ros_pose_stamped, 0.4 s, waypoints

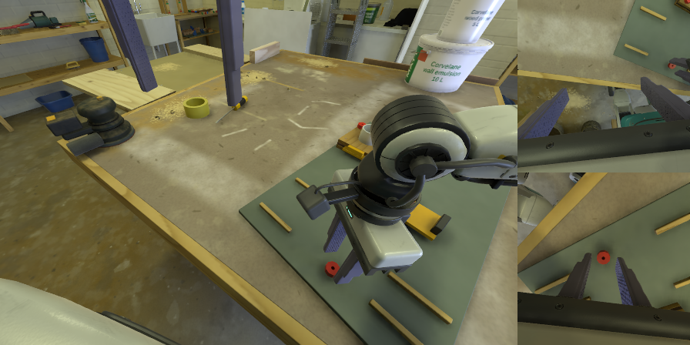R 337 -51 937, 0 0 -100, 91 42 0, 43. L 384 215 1190, 0 0 -100, 0 -100 0, 128. Base. Camera 147 28 1300, 68 24 -69, 33 -94 0
right_pose: {position: {x: 0.3369, y: -0.0514, z: 0.9370}, orientation: {x: 0.539, y: 0.843, z: -0.001, w: 0.002}}
right_gripper: {position: 0.0431}
left_pose: {position: {x: 0.3843, y: 0.2149, z: 1.1897}, orientation: {x: 1.000, y: 0.000, z: 0.000, w: 0.000}}
left_gripper: {position: 0.1280}
base: {forward: 0.0000, left: 0.0000, turn_left: 0.000}

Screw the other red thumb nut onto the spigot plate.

right_pose: {position: {x: 0.3366, y: -0.0526, z: 0.9088}, orientation: {x: 0.529, y: 0.849, z: -0.001, w: 0.001}}
left_pose: {position: {x: 0.3845, y: 0.2148, z: 1.1897}, orientation: {x: 1.000, y: 0.000, z: 0.000, w: 0.000}}
base: {forward: -0.0001, left: 0.0000, turn_left: 0.000}
